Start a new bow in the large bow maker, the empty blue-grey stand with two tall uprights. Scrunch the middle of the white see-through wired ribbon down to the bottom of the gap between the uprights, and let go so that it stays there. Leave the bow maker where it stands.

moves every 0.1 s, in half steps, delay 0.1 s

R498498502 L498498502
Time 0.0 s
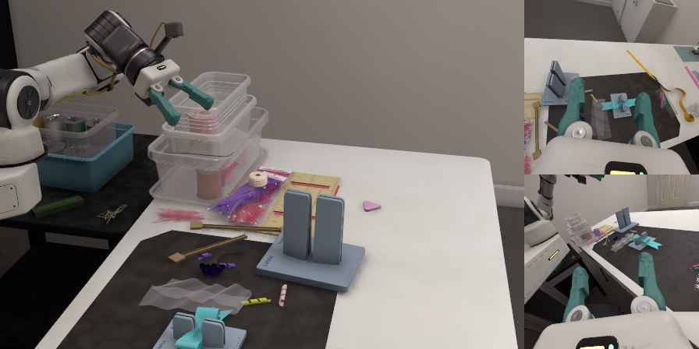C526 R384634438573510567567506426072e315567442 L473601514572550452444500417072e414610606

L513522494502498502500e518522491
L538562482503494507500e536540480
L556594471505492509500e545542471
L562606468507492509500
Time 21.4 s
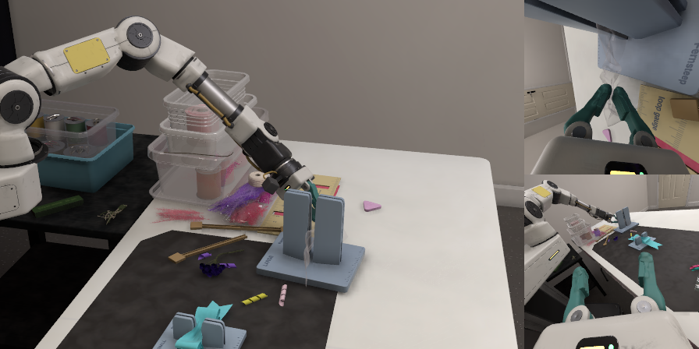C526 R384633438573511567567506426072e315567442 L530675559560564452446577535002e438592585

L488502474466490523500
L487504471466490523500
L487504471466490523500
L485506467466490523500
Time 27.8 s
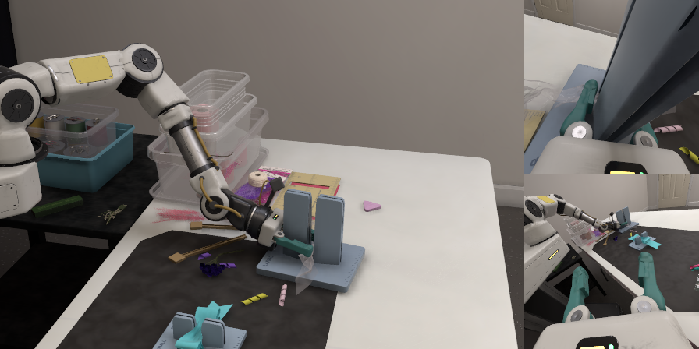C526 R384634438573510567567506426072e315567442 L525678539590528466464500407039e437605589

L489512504504500513500
L493508503
L498502502502500502500
hold
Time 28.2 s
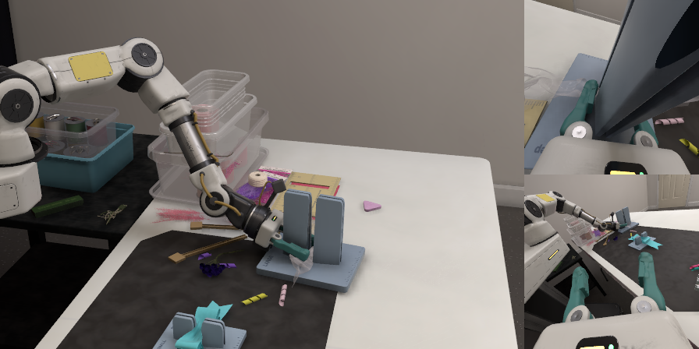C526 R384634438573510567567506426072e315567442 L523680539588534466464500407039e437603588

hold
hold
L491482505499500496503
L483464507497500493500
L469450513
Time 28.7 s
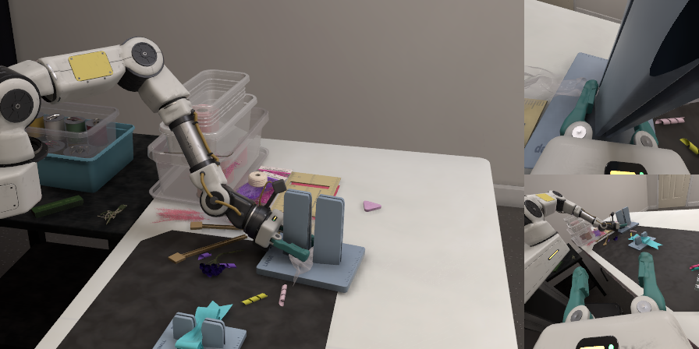C526 R384634438573511567567506426072e315567442 L523679539588534467464500407039e436601589

L457448517497502495500
L439450522498502498500
L429452527500500500531e450446532
L424450530503500507500e445432525
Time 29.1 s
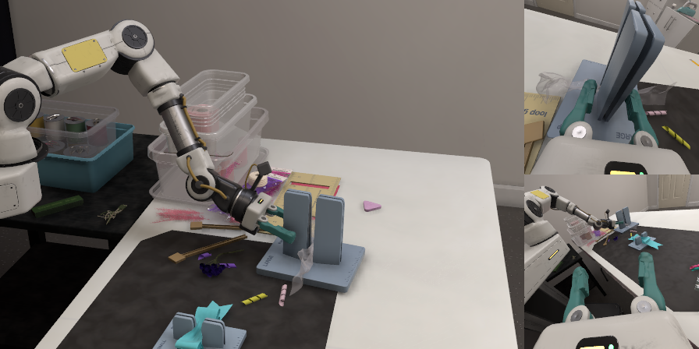C526 R384634438573510567567506426072e315567442 L514670543589531466464500407046e429591595

L424450530504500513500e448410506
L424446528507502519500e456382474
L429448525508502524500e458374450
L453464516507500517500
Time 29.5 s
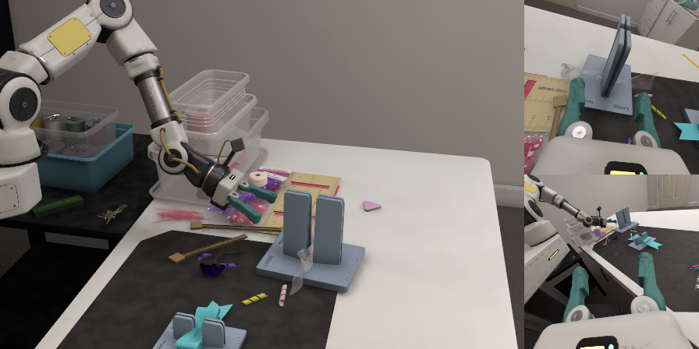C526 R384634438573510567567506426072e315567442 L499660548585541467464500407072e420571592

hold
hold
L500498502
hold
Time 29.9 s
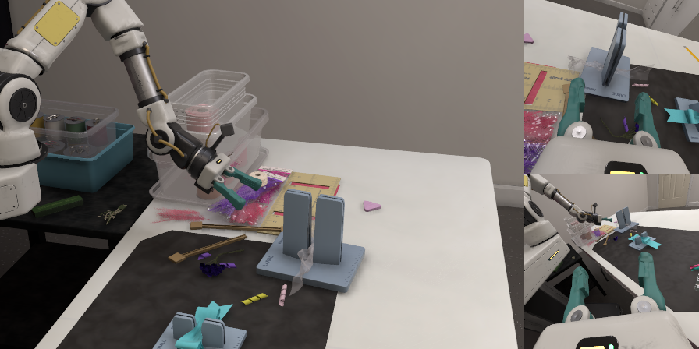C526 R384634438573510567567506426072e315567442 L495657550583547468464500407072e418566589

hold
L498498500
hold
hold
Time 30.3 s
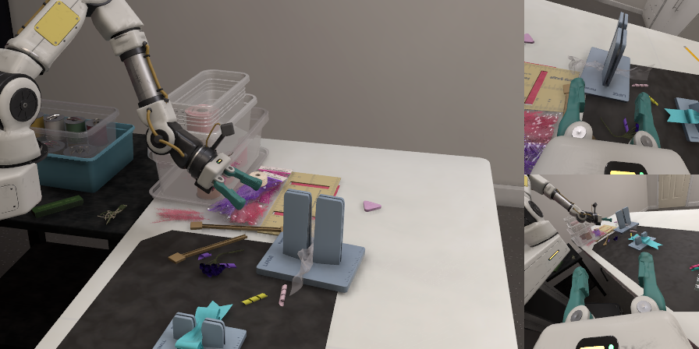C526 R384634438573510567567506426072e315567442 L495657550583546468464500407072e418566589

hold
hold
hold
hold
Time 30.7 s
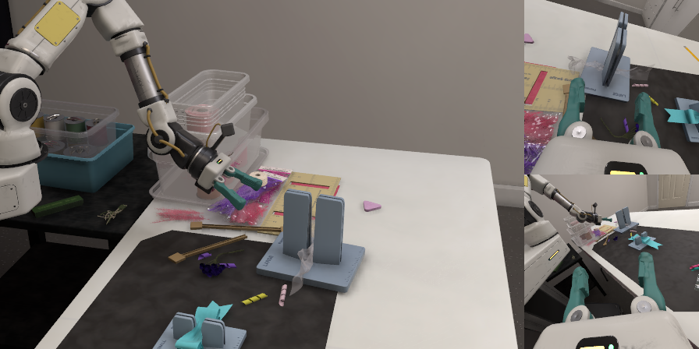C526 R384634438573511567567506426072e315567442 L495657550583546468464500407072e418566589

hold
hold
hold
hold
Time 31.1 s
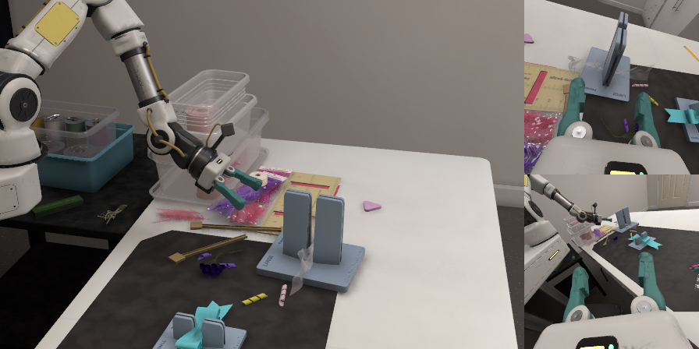C526 R384634438573511567567506426072e315567442 L495657550583546468464500407072e418566589

done
